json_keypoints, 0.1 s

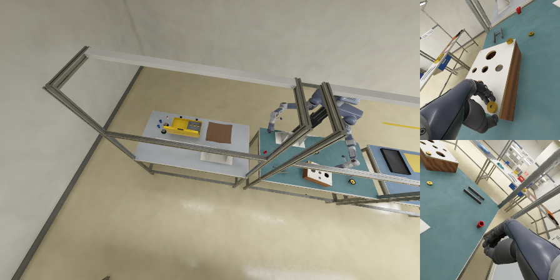R 589 -401 1062, 0 0 -100, 77 64 0, 0, tips 15 43 124, 24 50 125, 6 51 125, -10 41 60, -21 41 55. L 438 471 934, -1 1 -100, -88 48 1, 27, tips 13 -25 124, 25 -67 126, 6 -68 125, -10 -43 56, -22 -42 51. Base. Camera 1861 -452 2566, -39 -26 -88, -65 76 6
{"right": {"points": [589.1, -401.0, 1182.4, 581.4, -407.5, 1062.4, 596.8, -394.8, 1062.4], "thumb": [15.1, 42.6, 123.7], "index": [24.4, 50.5, 125.0], "middle": [6.3, 51.3, 125.0], "ring": [-9.7, 41.1, 60.3], "little": [-21.4, 40.5, 54.9]}, "left": {"points": [439.1, 470.2, 1054.0, 417.5, 482.2, 934.2, 458.7, 459.6, 933.7], "thumb": [13.3, -25.2, 124.4], "index": [24.8, -66.7, 125.6], "middle": [5.7, -67.6, 124.7], "ring": [-10.3, -42.9, 56.0], "little": [-22.1, -42.1, 50.7]}, "base": [0.0, 0.0, 0.000]}

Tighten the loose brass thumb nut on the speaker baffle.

{"right": {"points": [589.5, -401.0, 1182.4, 581.8, -407.6, 1062.4, 597.2, -394.9, 1062.4], "thumb": [15.7, 45.7, 122.7], "index": [23.7, 48.5, 124.3], "middle": [6.1, 49.5, 124.2]}, "left": {"points": [439.6, 470.0, 1053.5, 415.4, 471.3, 933.6, 463.1, 469.0, 933.5], "thumb": [13.6, -25.0, 124.5], "index": [24.8, -67.8, 125.7], "middle": [5.7, -67.7, 124.6], "ring": [-10.6, -42.4, 55.8], "little": [-21.5, -41.7, 51.0]}}
